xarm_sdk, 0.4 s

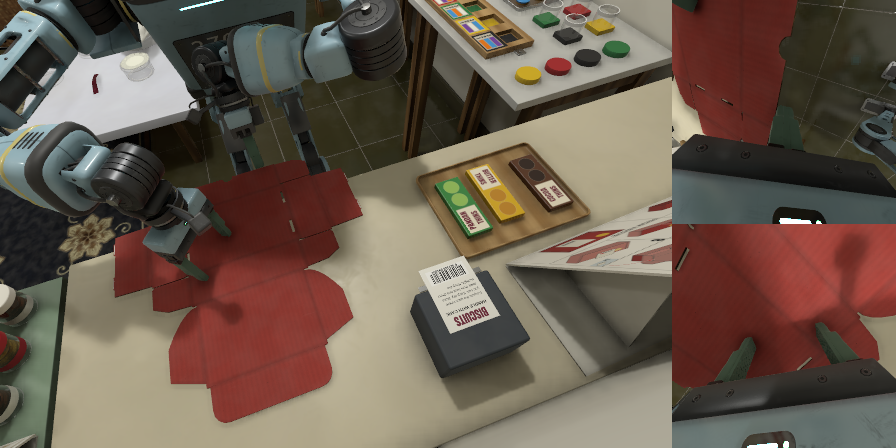R 539 -171 16, 12 17 -98, 82 -58 0, 85. L 341 -44 7, 47 5 -88, -88 3 -47, 0. Base. Camera 913 -13 568, -53 11 -84, 33 94 -8
right.set_servo_cartesian([539.2, -171.4, 16.5, 180.0, -12.0, 54.8])
right.set_gripper_position(654)
left.set_servo_cartesian([341.0, -44.1, 7.4, -151.9, 3.1, -90.2])
left.set_gripper_position(0)
base.move(0.0, 0.0, 0.0)

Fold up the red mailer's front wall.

right.set_servo_cartesian([539.3, -171.5, 6.2, 180.1, -11.8, 54.9])
right.set_gripper_position(656)
left.set_servo_cartesian([370.4, -45.3, 33.9, -156.7, 3.8, -90.4])
left.set_gripper_position(3)
